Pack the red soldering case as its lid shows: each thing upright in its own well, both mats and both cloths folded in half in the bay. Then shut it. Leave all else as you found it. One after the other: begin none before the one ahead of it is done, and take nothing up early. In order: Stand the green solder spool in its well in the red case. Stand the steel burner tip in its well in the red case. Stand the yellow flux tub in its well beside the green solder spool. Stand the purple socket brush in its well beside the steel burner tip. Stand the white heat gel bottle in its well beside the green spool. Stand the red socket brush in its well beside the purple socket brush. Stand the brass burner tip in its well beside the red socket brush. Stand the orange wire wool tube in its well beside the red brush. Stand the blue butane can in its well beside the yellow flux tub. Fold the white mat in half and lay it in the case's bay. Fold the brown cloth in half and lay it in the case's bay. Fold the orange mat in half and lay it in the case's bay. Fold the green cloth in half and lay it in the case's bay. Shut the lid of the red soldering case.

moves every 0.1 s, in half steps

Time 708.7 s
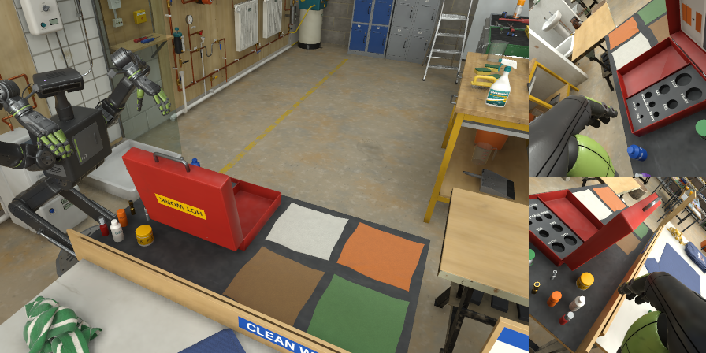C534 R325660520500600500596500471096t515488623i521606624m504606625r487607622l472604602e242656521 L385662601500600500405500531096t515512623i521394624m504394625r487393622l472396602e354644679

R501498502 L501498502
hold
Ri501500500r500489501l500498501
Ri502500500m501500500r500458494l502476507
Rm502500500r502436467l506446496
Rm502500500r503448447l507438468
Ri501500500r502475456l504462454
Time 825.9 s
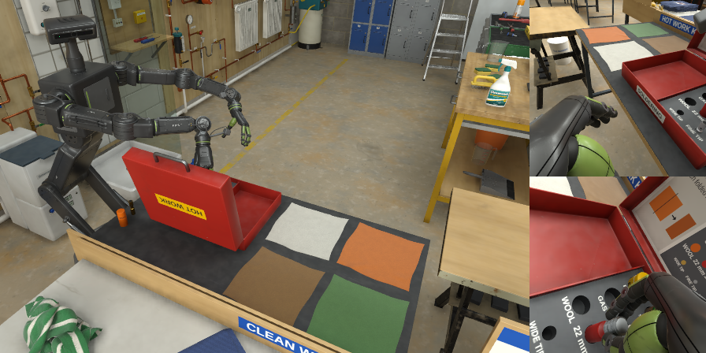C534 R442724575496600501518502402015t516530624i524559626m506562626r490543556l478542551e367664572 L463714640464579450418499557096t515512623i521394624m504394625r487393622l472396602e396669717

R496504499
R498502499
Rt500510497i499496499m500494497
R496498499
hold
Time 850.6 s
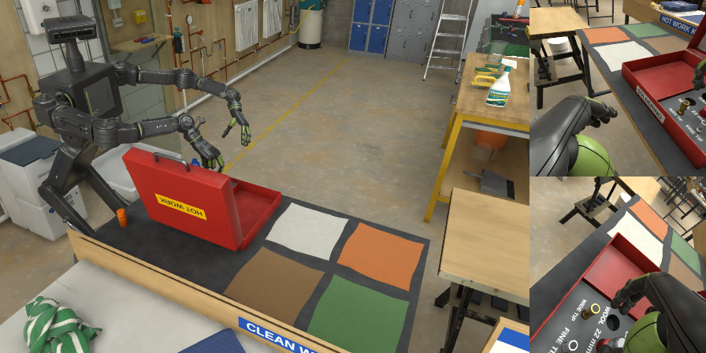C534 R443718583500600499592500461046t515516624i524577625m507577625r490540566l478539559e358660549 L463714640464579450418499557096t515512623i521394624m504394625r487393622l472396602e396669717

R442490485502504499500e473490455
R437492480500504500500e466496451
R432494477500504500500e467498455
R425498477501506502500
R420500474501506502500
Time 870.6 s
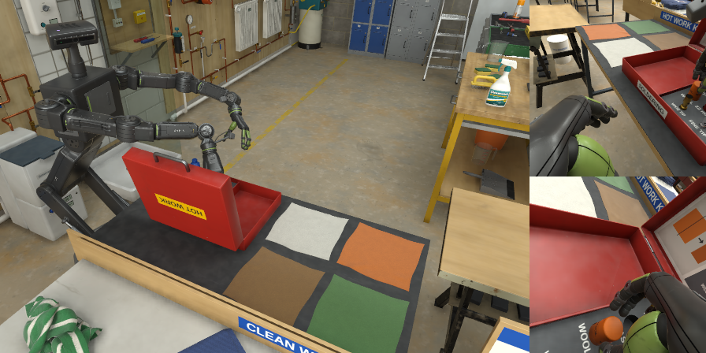C534 R453727569502600501533501406040t515520625i523574625m506574625r490540566l478539559e367668576 L463719640464579450418499557096t515512623i521394624m504394625r487393622l472396602e396674718

R496466499
R496464499
R493466498
R495468497
R496480499
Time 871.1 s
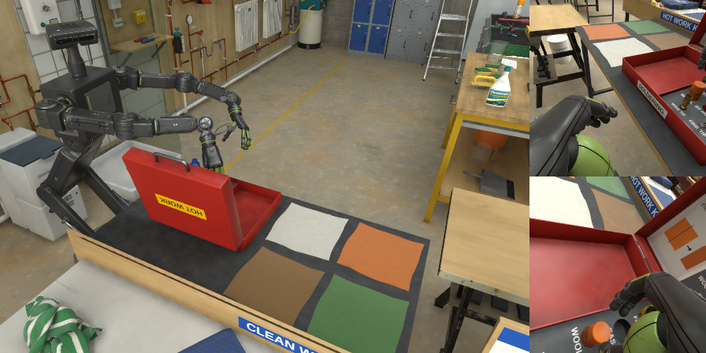C534 R453719569502600501533501406040t515520625i523574625m506574625r490540566l478539559e367664573 L463719640464579450418499557096t515512623i521394624m504394625r487393622l472396602e396674718

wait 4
R495496497
hold
hold
R495496497
hold
hold
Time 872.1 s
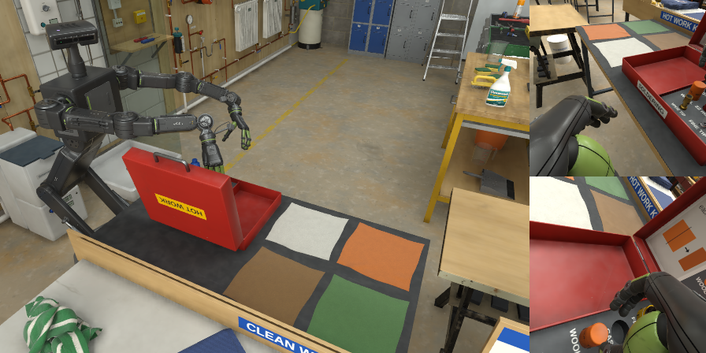C534 R453718569502600501533501406040t515520625i523574625m506574625r490540566l478539559e367663573 L463719640464579450418499557096t515512623i521394624m504394625r487393622l472396602e396674717

R488498509500496500500t500497500i500503500m500503500
R481496520500492500500t500491500i500509500m500509500
R476496527500492500500
R473496530500492500500
R471496537500488500500
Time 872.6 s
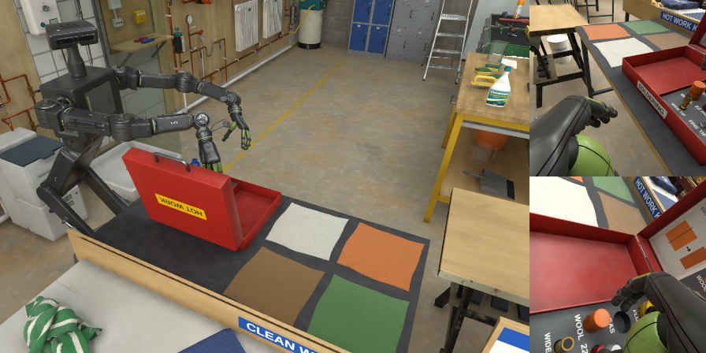C534 R449718574502600501538501408055t515512625i523582626m506582625r490540566l478539559e366663567 L463719640464579450418499557096t515512623i521394624m504394625r487393622l472396602e396674718

R469494539500488500500
R466496544500488500500e496494486
R463496547501486502500e494490487
R460496550501484502500
R458496553501484502500
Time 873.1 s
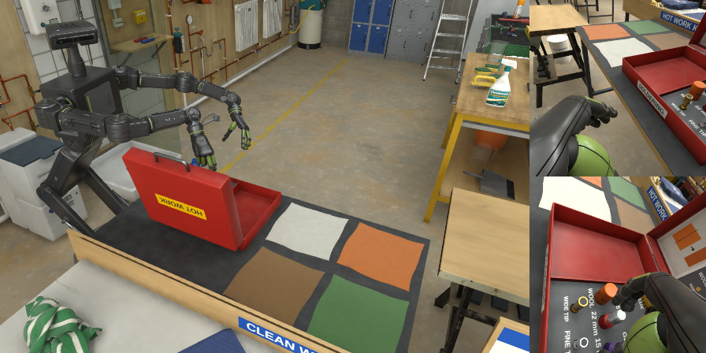C534 R440717586501600501549500413057t515511625i523583625m506583625r490540566l478539559e364661561 L463719640464579450418499557096t515512623i521394624m504394625r487393622l472396602e396674717

R457496557500482500500
R457496557500482500500
R459496555501484502500
R460496552499484502500
R464496549501486502500e506494513
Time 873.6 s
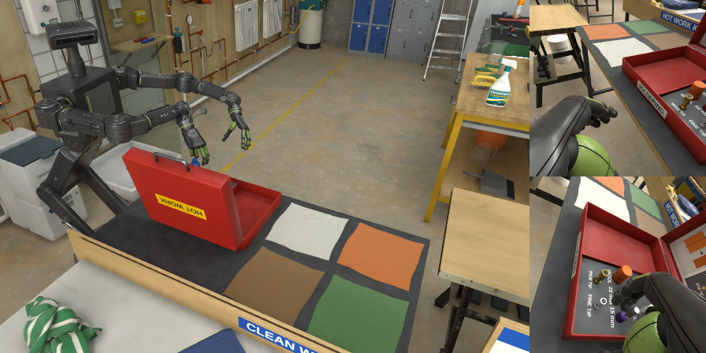C534 R429716603501600500564500423057t515511625i523583625m506583625r490540566l478539559e364662561 L463719640464579450418499557096t515512623i521394624m504394625r487393622l472396602e396674717

R466498542501488502500
R471502539500488500500
R476506533500490500500
R479514529500492500500
R483516523500494500500
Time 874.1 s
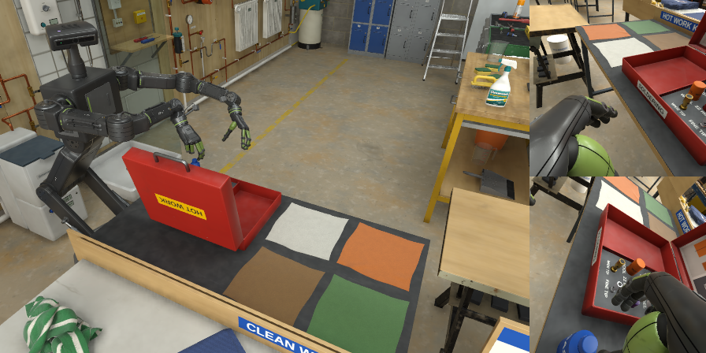C534 R422718613500600500571500430057t515511625i523583625m506583625r490540566l478539559e365662564 L463719640464579450418499557096t515512623i521394624m504394625r487393622l472396602e396674718

R487516520500494500500
R490514515
R491512511500498500500
R492508508500498500500
hold
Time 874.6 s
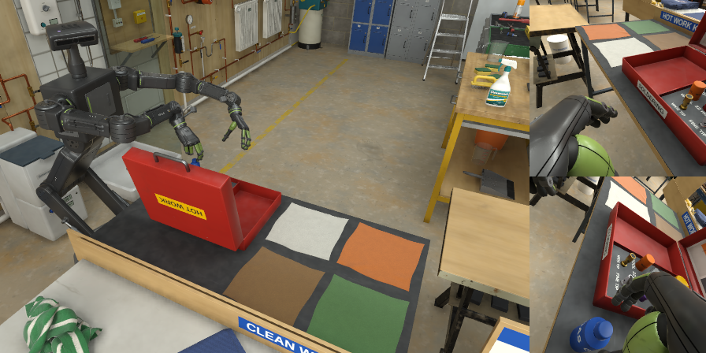C534 R419722618500600499574500432057t515511625i523583625m506583625r490540566l478539559e366665566 L463719640464579450418499557096t515512623i521394624m504394625r487393622l472396602e396674717

hold
R498498499
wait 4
R500498500
hold
hold
hold
R498506499
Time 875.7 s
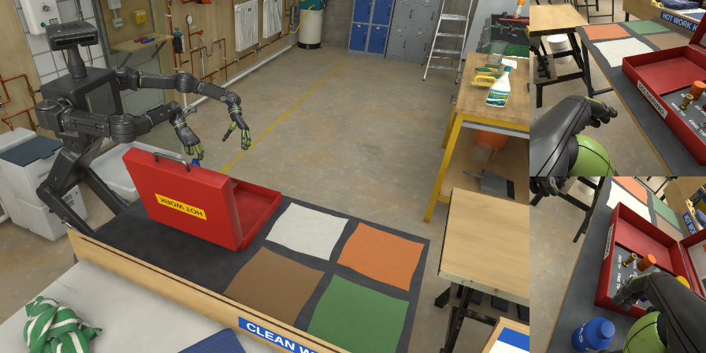C534 R420723618500600500574500433057t515511625i523583625m506583625r490540566l478539559e366665567 L463719640464579450418499557096t515512623i521394624m504394625r487393622l472396602e396674717

R498512499
R498516499
R496520499
R496522499
R498522499
